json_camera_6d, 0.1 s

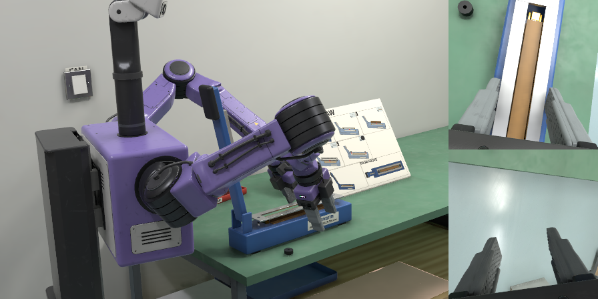R 246 167 1693, 34 79 50, 53 -60 59, 56. L 212 145 1950, 42 78 47, 58 18 -80, 55. Base. Camera 736, -5 -97 -25
{"right": {"position": [0.246, 0.167, 1.693], "rotation": [-0.773, -0.066, 0.631, 0.534, -0.605, 0.591], "gripper": 0.056}, "left": {"position": [0.212, 0.145, 1.950], "rotation": [0.702, -0.606, 0.374, 0.577, 0.176, -0.798], "gripper": 0.055}, "base": [0.000, 0.000, 0.000]}

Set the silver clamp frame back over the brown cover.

{"right": {"position": [0.246, 0.167, 1.693], "rotation": [-0.773, -0.066, 0.631, 0.534, -0.605, 0.591], "gripper": 0.056}, "left": {"position": [0.211, 0.150, 1.950], "rotation": [0.701, -0.607, 0.373, 0.577, 0.176, -0.798], "gripper": 0.044}, "base": [0.000, 0.000, 0.000]}
